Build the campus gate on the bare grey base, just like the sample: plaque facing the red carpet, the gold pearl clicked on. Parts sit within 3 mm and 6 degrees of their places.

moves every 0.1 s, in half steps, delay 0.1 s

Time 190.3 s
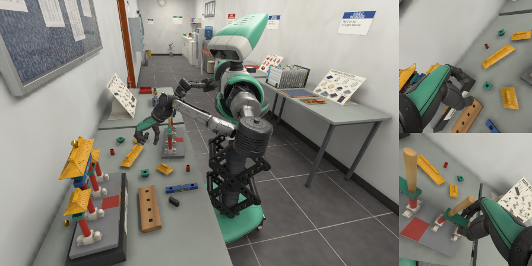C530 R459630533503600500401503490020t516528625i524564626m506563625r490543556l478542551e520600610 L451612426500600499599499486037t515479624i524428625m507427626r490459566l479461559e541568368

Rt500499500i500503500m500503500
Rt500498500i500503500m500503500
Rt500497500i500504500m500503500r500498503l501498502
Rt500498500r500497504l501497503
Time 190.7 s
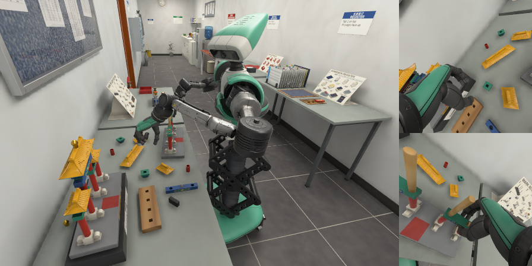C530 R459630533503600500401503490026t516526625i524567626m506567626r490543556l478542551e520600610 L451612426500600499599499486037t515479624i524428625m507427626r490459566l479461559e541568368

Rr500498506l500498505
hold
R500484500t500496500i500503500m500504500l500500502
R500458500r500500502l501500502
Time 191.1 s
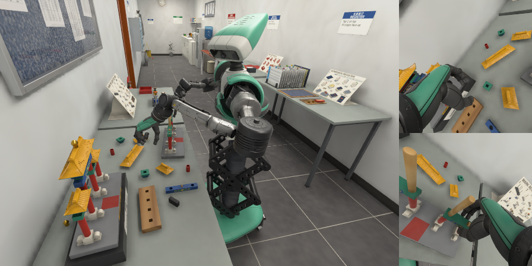C530 R459630533504600500401503491030t516524625i524570626m506569626r490540562l478539556e520600610 L451612426500600499599499486037t515479624i524428625m507427626r490459566l479461559e541568368

R500430498i500503500m500504500r500500502
R503408494t500497500i500503500m500503500r500500502l501500502e457476489
R504398484500496500500r500500502l500500502
R506396468500486500500
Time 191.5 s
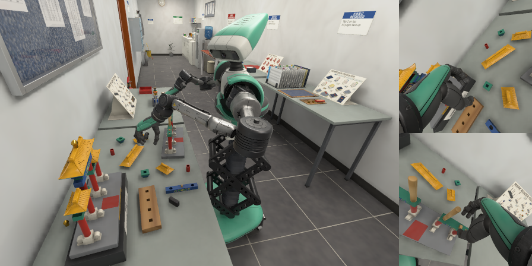C530 R459615533503600500401503490039t515520625i524574626m506574626r490540565l479539558e515598609 L451612426500600499599499486037t515479624i524428625m507427626r490459566l479461559e541568368

R510406447500478500500e427468457
R515420427500476500500e423446457
R518436412500474500500e425426455
R520446402500474500500e428428445
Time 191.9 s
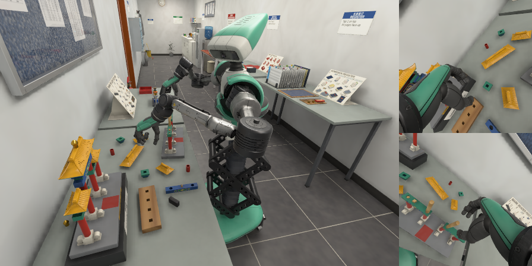C530 R460599523503600500402503478041t515519625i524575626m506574626r490540566l478539559e501590602 L450612426500600499599499486037t515479624i524428625m507427626r490459566l479461559e541568368

R522452396500474500500e435432438
R525458394500474500500e440446426
R527472394498474500500e451466422
R530496397498474500500
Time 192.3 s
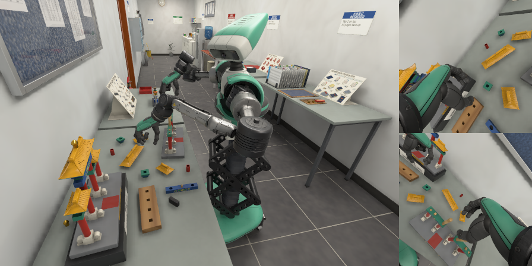C530 R465588500502600502409503458041t515519625i524575626m506574626r490540566l478539559e487576589 L450612426500600499599499486037t515479624i524428625m507427626r490459566l479461559e541568368

R531522405498474500500
R534548413498474502500
R535568424498476502500
R538580430498474502500
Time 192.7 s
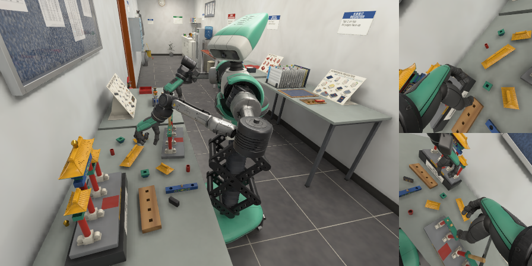C530 R471594481502600502418503443041t515519625i524575626m506574626r490540566l478539559e480576574 L450612426500600499599499486037t515479624i524428625m507427626r490459566l479461559e541568368

R538588434498474500500
R538590434498474500500
R538590434498474500500
R536590436498474502500e504538466
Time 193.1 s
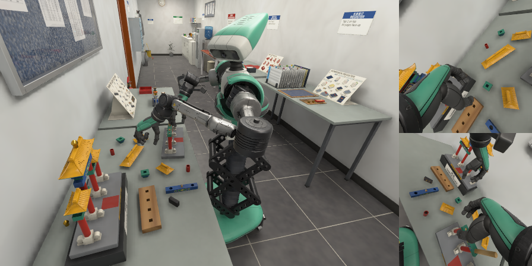C530 R479611467502600502430502429041t515519625i524575626m506574626r490540566l478539559e480585565 L451612426500600499599499486037t515479624i524428625m507427626r490459566l479461559e541568368

R536590436498474502500e506536464
R536590436498472500500e508538463
R536588438496474500500e515544461
R533588443496476500500e520552466
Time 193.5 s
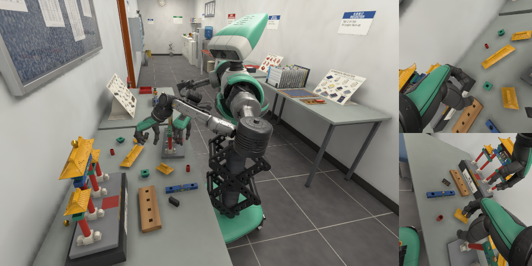C530 R486629453501600502445502417041t515519625i524575626m506574626r490540566l478539559e481592557 L450612426500600499599499486037t515479624i524428625m507427626r490459566l479461559e541568368

R527582455498478500500
R520574468498482500500
R510562481498488502500
R505548491
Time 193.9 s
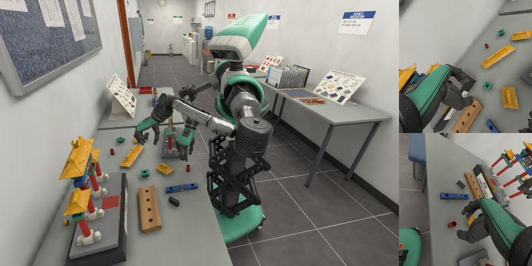C530 R491645444501600501457501410041t515519625i524575626m506574626r490540566l478539559e484600550 L451612426500600499599499486037t515479624i524428625m507427626r490459566l479461559e541568368

R502532496
hold
hold
hold
